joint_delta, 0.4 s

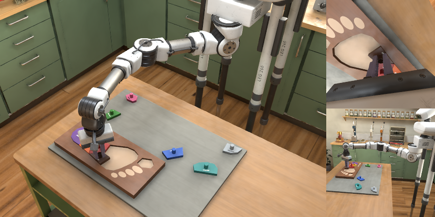R joints 35 95 -94 53 -82 90 -41, 907 -103 56, 0 1 -100, 85 -53 -1, 14. Torso joints 604. Base. Camera 1407 552 1000, -59 -44 -67, -60 80 1

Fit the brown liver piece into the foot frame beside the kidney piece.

R515513507521505507506518 B500500500
